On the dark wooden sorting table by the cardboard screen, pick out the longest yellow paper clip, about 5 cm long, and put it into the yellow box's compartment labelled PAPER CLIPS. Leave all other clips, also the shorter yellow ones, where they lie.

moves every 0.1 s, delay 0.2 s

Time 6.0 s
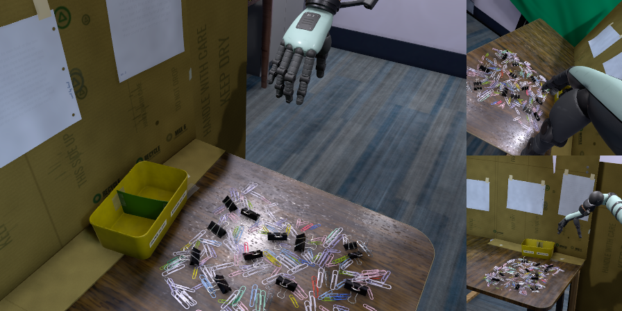C539 R535600431500600500445500416096t515488623i526605624m505606625r484606622l460602603e608563483

hold
Rm500498500
Rm500481499r501490501l500498501
Rm500456485r504458494l505476507
Rm500444462r505437467l511447495
Ri500499500m500458456r504448447l512439467
Rm500481468r501476456l507460453
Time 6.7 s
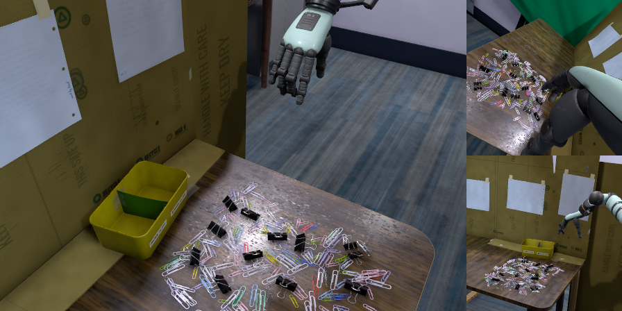C539 R535600431500600500445500416087t515488623i526605624m505574618r486579621l463588609e608563483

Rr500495478l502488465
Ri500501500m500498493r500499493l499501484
Ri500499501m500500495r500500495l500501494
R500496498499501501500t500503501i499492501
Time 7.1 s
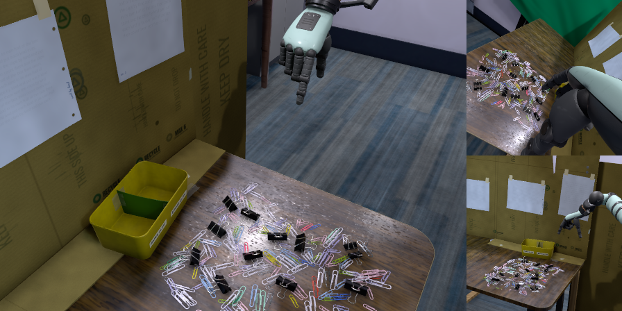C539 R535600431500600500445500416071t515488623i526604625m505544579r489540571l473536566e608563483

R499490494497502503500t500507501i499488501l500500498
R499482488494503505500t500510501i499488500
R499474483492504507500t500511501i499489496
R498467480490506509500t500510498i499490491
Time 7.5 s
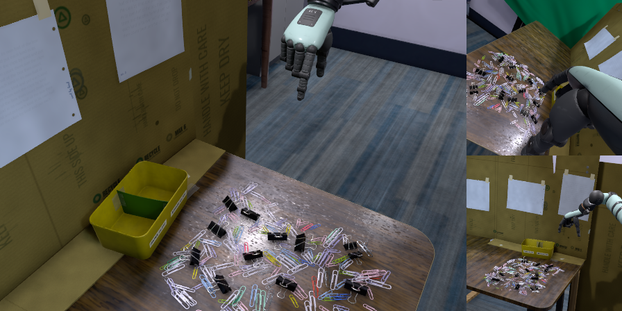C539 R534597429497600497444496417062t515493624i525595626m505544574r489540566l473537560e609564482

R497464478489507510500t500511493i499490487
R497462476488507511500t500511489i499491488
R497462476488507511500t500510486i499490493
R498462476488507511500t500510490i499490497
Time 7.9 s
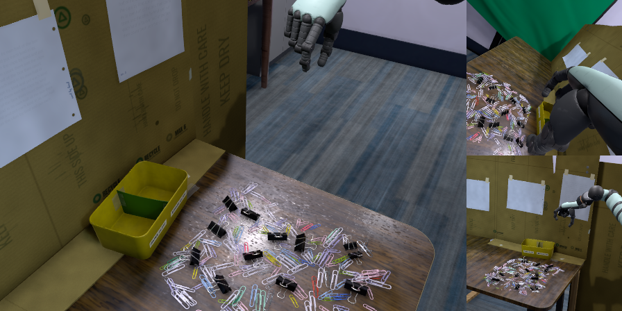C539 R533584420485598484439478424043t515505623i524582617m505544574r489540566l473538560e615566481

R497462475487507511500t500510494i499490499
R497464476488507511500t500511498i499490499
R497467479489506511500t500510500i499495500
R498473483491505509500t500510500i499495500
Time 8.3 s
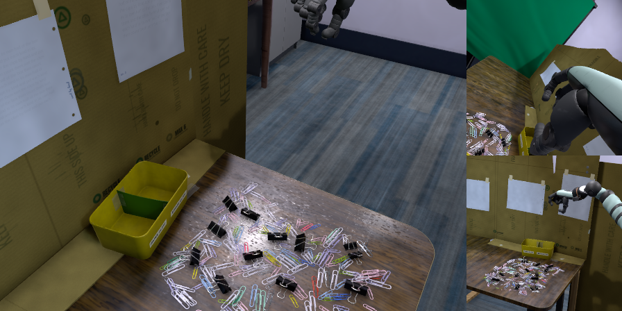C539 R531565407465588468437453438021t515520609i523568610m505544574r489540566l473538560e624568480

R498482489494504506500t501500499i500497499r500500499
R499490493497503504500t501507496i499489494m500500497r500500497l500500498
Rt500496500i500499500m500499500r500501500l500500499
R500500499499500500500t499500501m500500501r500500501l500500501
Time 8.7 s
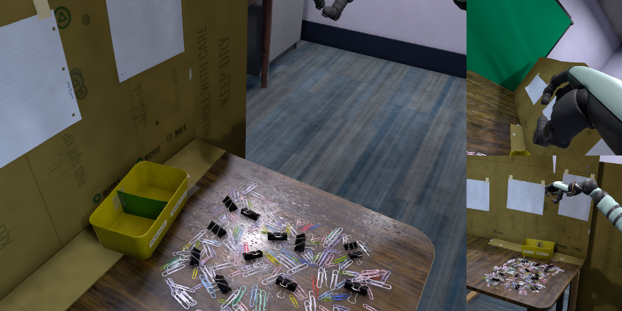C539 R530554401454580461439440448009t516529609i522562610m505544574r489540566l473538560e627569478

R500500501t499501502l500500501
Rt501507498i500494497m500500499r500500499l500500499
R500500500t500501500i500501500m500500499r500500499l500500499
R500501499t500501500m500500501r500500501l500500501
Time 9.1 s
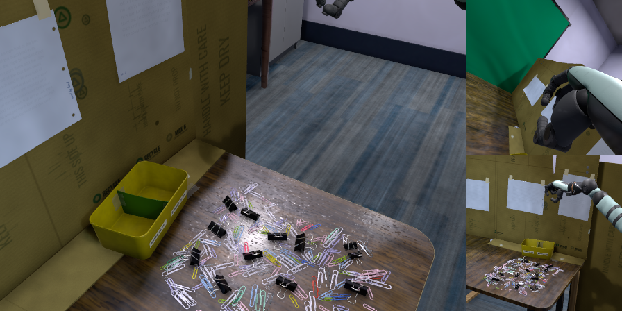C539 R530553400453579461439438450008t515529609i522561609m505544574r489540566l473538560e628569477

R500504500m500500501r500500501l500500501e500504500
R500508500e500509500
R500512500e500512500
R500515500e500515500
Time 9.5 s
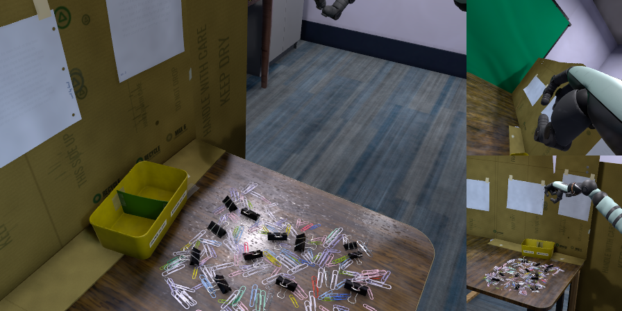C539 R530555400453579461439438450006t516532608i522561609m505543575r489540566l473538560e628569478

R500518500e500519500
R500521500e501521500
R500524500e502521501
R500525500e502520501
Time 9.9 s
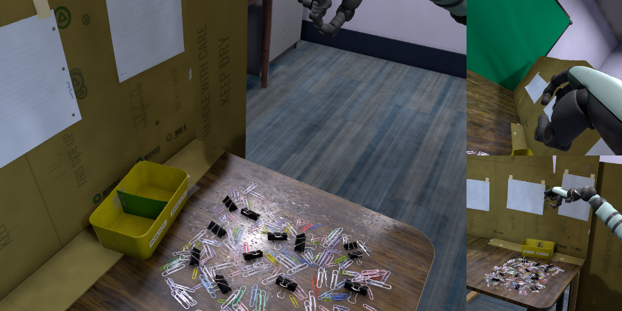C539 R530562400453579461439438450006t516532608i522562609m505543574r489540566l473538560e628576478

R500522500e501520500
R500519500e500520500
R500519500e500520500
R500519500e500520500
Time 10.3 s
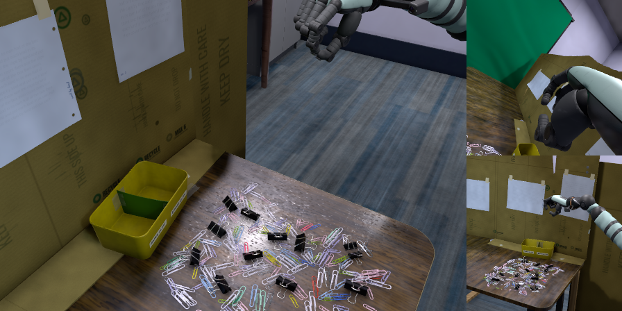C539 R530573400453579461439438450006t516532608i522562609m505543574r489540566l473538560e629585478

R500520500e500520500
R500520500e500520500
R500521500e500520500
R500520500e500520500
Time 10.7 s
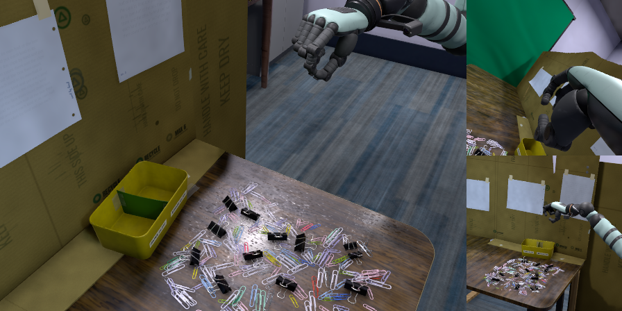C539 R530582400453579461439438450006t516532608i522562609m505543574r489540566l473538560e629594478

R500518500e500520499
R500519500e500520500
R500520500e500520500
R500520500e500520500
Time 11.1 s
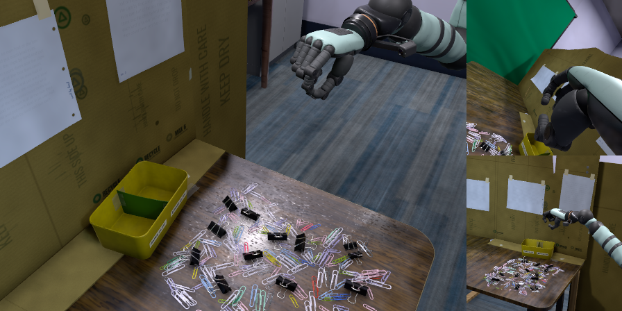C539 R530589400453579461439438450006t516532608i522562609m505543574r489540566l473538560e629603478

R500519500e500520499
R500520500e500520500
R500520500e500520500
R500520500e500520500
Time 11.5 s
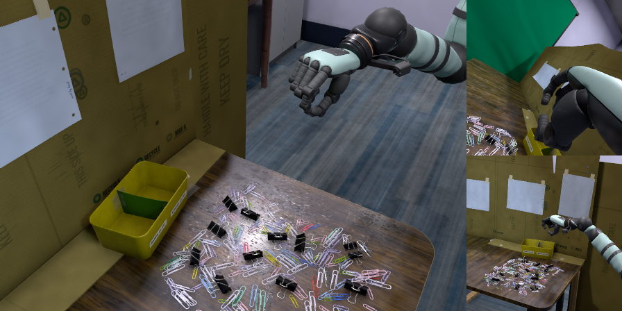C539 R530599400453579461439438450006t516532608i522562609m505543574r489540566l473538560e629612478

R500519500e500520500
R500520500e500520500
R500520500e500520500
R500520500e500520500
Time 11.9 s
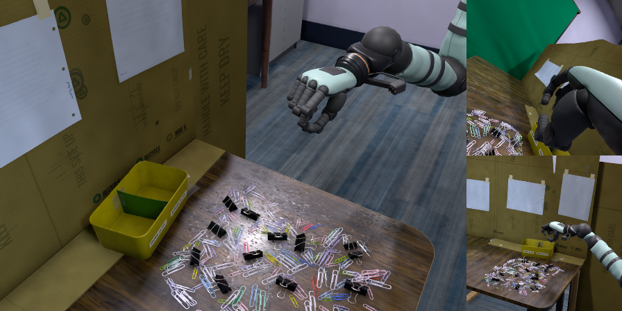C539 R530607400453579461439438450006t516532608i522562609m505543574r489540566l473538560e629621478

R500519500e500520500
R500520500e500520500
R500520500e500520500
R500520500e500520500
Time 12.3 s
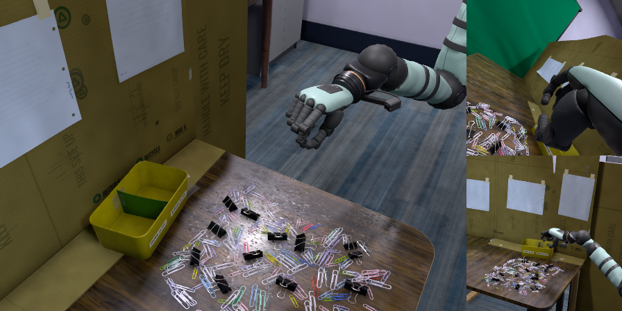C539 R530617400453579461439438450006t516532608i522562609m505543574r489540566l473538560e629630478

R500520500e500520500
R500520500e500520500
R500519500e500520499
R500516500e498520499
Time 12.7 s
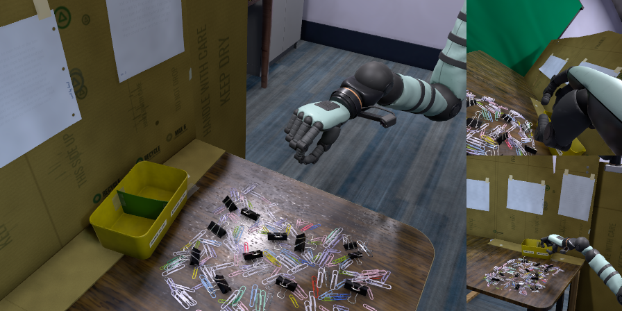C539 R530626400453579461439438450006t516532608i522562609m505543574r489540566l473538560e629639478

R500512500e497518498
R500509500e498512499
R500506500e500506500
hold
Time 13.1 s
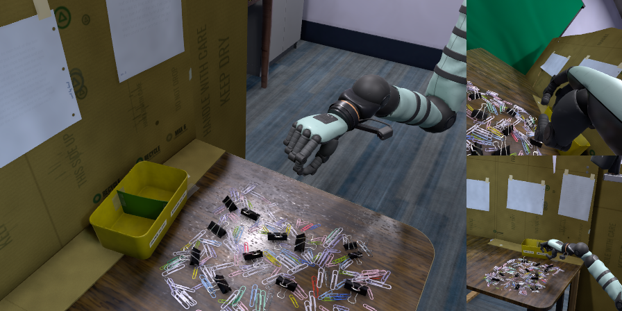C539 R530633400453579461439438450006t516532608i522562609m505543574r489540566l473538560e628647478

hold
hold
R498504497502500498500
R495508493504500495500
R491512488507500492500
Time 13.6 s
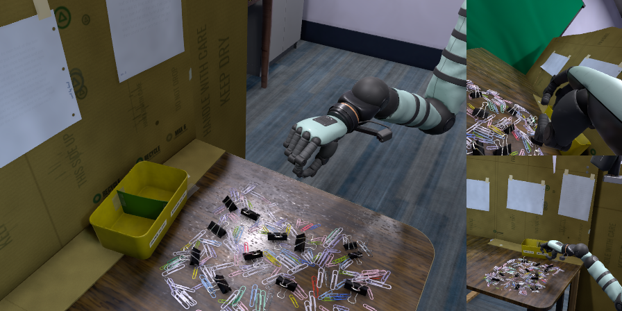C539 R530634400453579461439438450006t516532608i522562609m505543574r489540566l473538560e628649477

R489517485509500489500
R488519482510500488500
R487521481511500487500
R487522480512500486500
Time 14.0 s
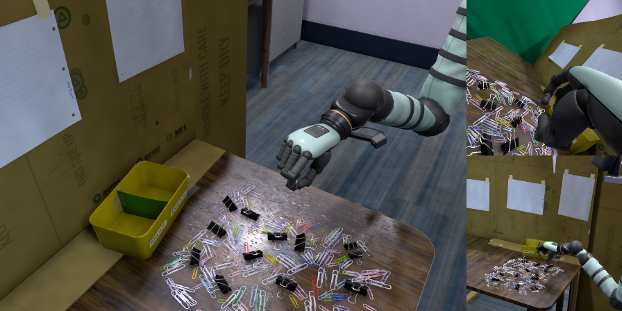C539 R527639396463587469433451444006t516532608i522562609m505543574r489540566l473538560e621647472

R486522480512500486500
R487521482511500487500
R489518484510500488500
R492514488508500491500
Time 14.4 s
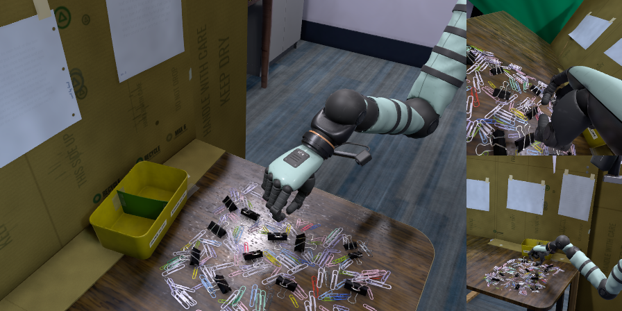C539 R522648388479596483426473439006t516532608i522562609m505543574r489540566l473538560e608640461

R494509492505500495500
R498505497502500498500
hold
R500500500500500500500
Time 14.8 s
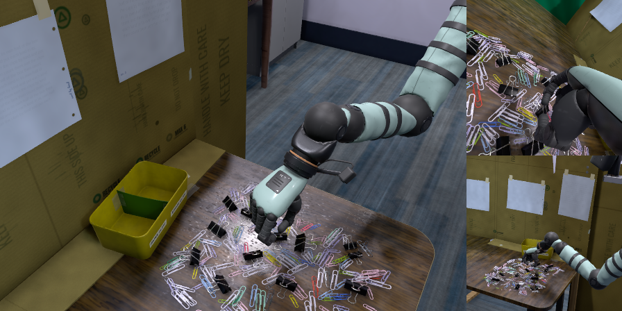C539 R518656382496600497423495436006t516532608i522562609m505543574r489540566l473538560e600633453

hold
R500501499t500503500i500499500
R502507497501501499500t500504500i500496500
R504514494502501498500t500504500
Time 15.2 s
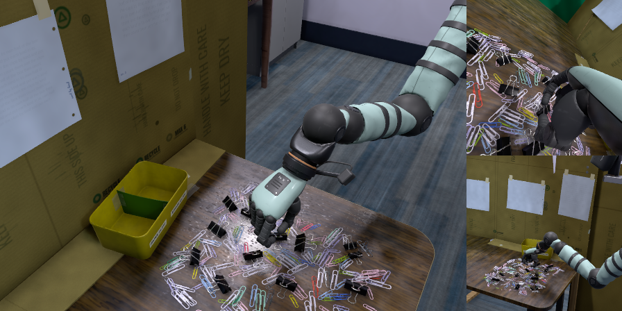C539 R518657382497600497423496436006t516532608i522562609m505543574r489540566l473538560e599633453

R505521489502502498500t500502499i500498499
R505525489502502497500t501509496i499492496m500500497r500500498l500500498
R502519495502502498500t500500501i500499500m500500499r500499500l500499500
R496511503501501499500t501503499i500495499m500500499r500500499l500500499
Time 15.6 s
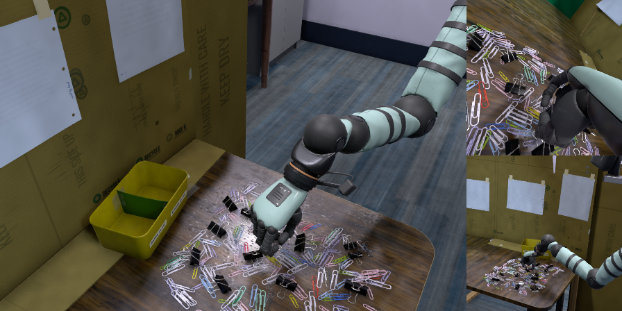C539 R519662379499600500422499438000t516536608i522558609m505543574r489540566l473538560e601632450

R494505507t499496502i500503502m500500502r500500501l500500501
R493502509i500502502
R496500506i500503502m500500501
hold
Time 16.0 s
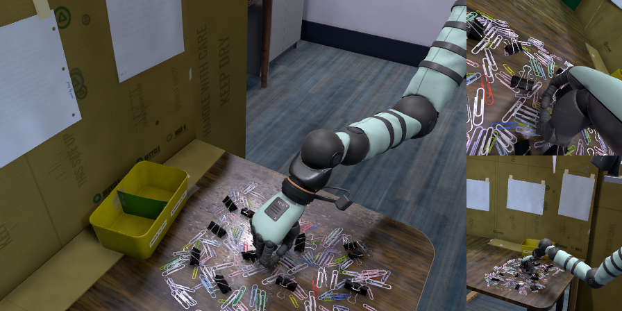C539 R519668380502600501421502439000t516539607i522554608m505543573r489540565l473537559e600632450

R500500500
hold
hold
hold
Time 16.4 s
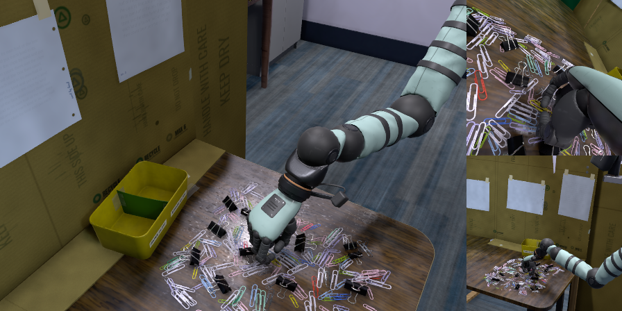C539 R518668381502600501421502439000t515536608i522557610m505543574r489540566l473537559e600632451

R500501500
R500503500
R500503500
R500502500
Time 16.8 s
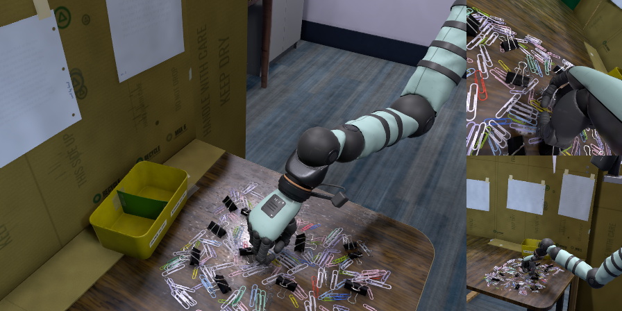C539 R518668381502600501421502439000t515536608i522557610m505543574r489540566l473537559e600632451

R499501500
R499501499
hold
R499501499
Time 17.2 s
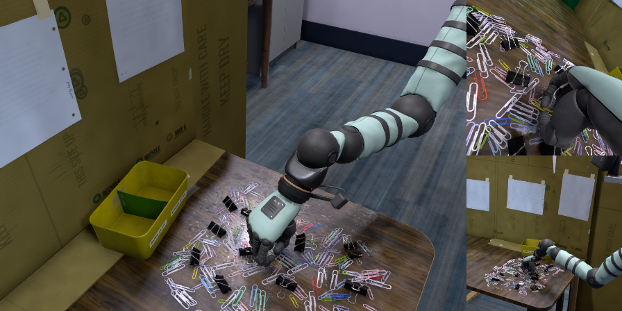C539 R518669381502600501421502439000t515536608i522556609m505543574r489540566l473537559e599632451

hold
R499501499
hold
R499502500
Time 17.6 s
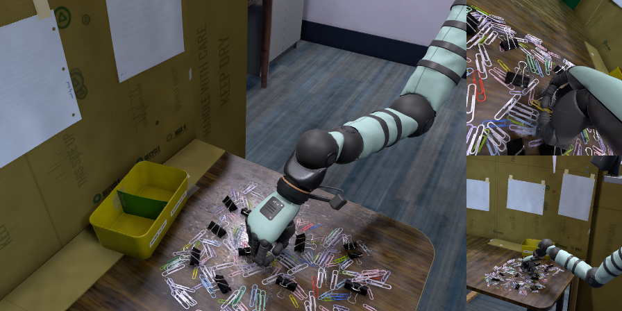C539 R517669380502600501421502439000t515536608i522556609m505543574r489540566l473537559e599631450

Ri500502502
R500502500t500498500i500504502
Ri500505502
R500502500i500506502
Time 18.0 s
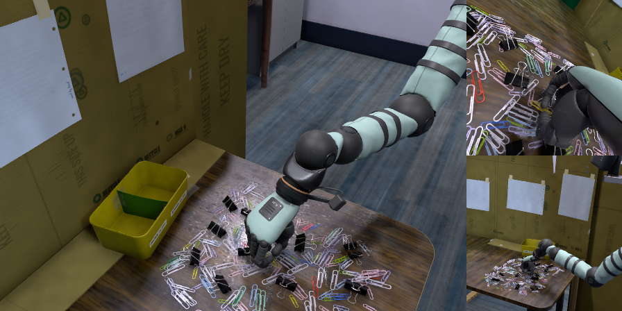C539 R517670380502600501421502439000t515536608i522555608m505543574r489540566l473537559e599631450

Rt500496500i501509502
R500502500
Ri500506501
R500501500i500505502
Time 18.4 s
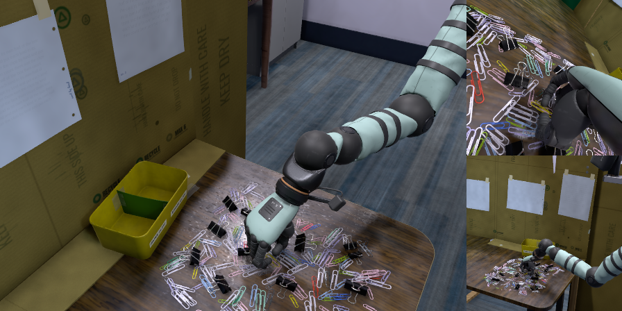C539 R516670380502600501421502439003t515534608i522560609m505543574r489540566l473537559e599631450

Rt500497501i500506502
Rt500497500
R500502500
hold
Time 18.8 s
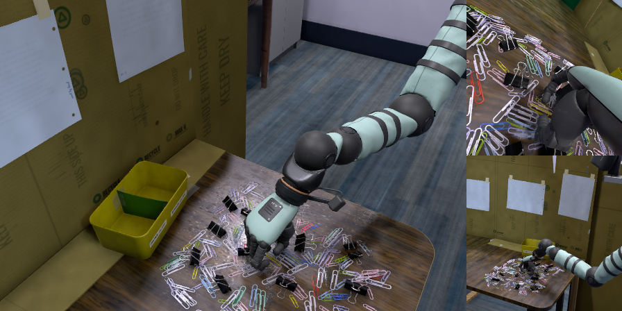C539 R516670380502600501421502439009t515531608i523565610m505543574r489540566l473537559e599631450

hold
Ri500502501
Ri500501501
hold
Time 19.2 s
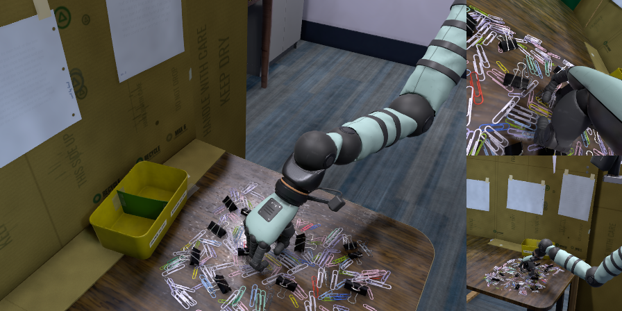C539 R516670380501600501421502439012t515528608i523567610m505543574r489540566l473537559e598631450

R501501501i500500501
R501499501t501501500i500499500
R501499501499499501500t500504501i499495500
R501499501498498503500t500504500i499494499
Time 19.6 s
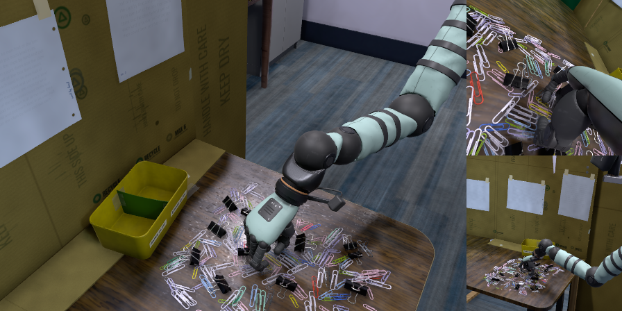C539 R516670380502600501421502439012t515528608i523567610m505543574r489540566l473537559e598631450

R502499503498498503500t500503500i500494499
R502500502498498502500t500502500i500497500
R501500501498499502500
Rt500499499i500498499
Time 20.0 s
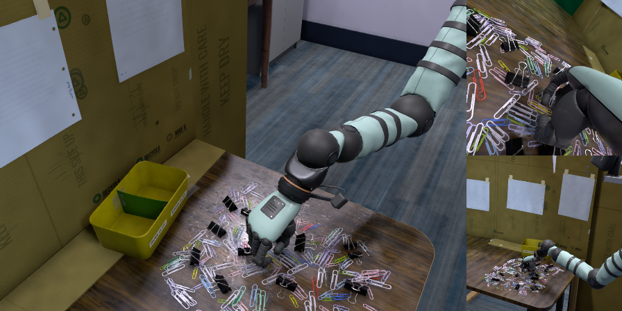C539 R517669380498600499423498437005t515532608i522561609m505543574r489540566l473537559e600633452

Rt501505497i500493496m500500497r500500498l500500498
Rt500501500i500499500m500501500r500500501l500500501
Rt501503499i500498499m500500499r500500499l500500499
R499501500t499498501i500504502m500500502r500500501l500500501
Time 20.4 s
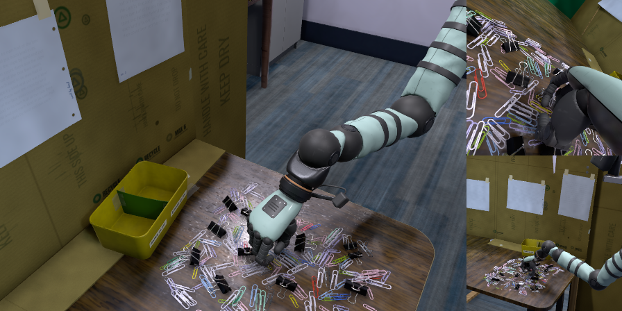C539 R517669380497600497423496436000t516534607i522556607m505543573r489540565l473537558e601634453

R498502499
R498502499t499498501m500500501
R500502500t500499501
R500503500
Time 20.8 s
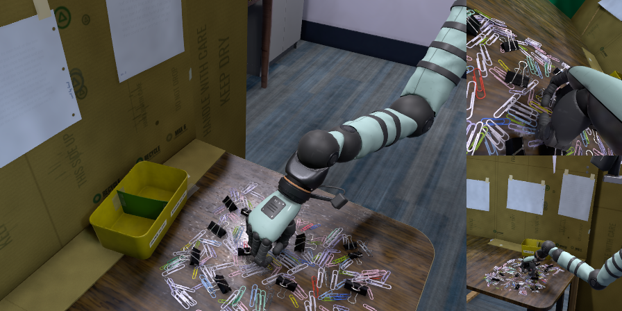C539 R516670380497600497423496436003t515534608i522559609m505544574r489540566l473537559e600633453

R500504500
R500500500
Ri500501501
hold
